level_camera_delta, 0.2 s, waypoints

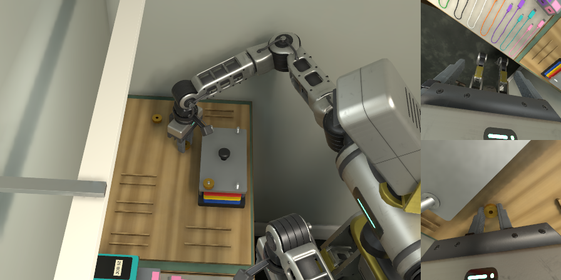R -24 1260 1047, 0 100 0, -53 0 -85, 27. L 164 1028 487, 0 100 0, -31 0 95, 110. Base. Camera 2103, 3 76 65, 100 -4 0

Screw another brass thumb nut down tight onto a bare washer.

R500500500500500500474 L500500500 B500500500
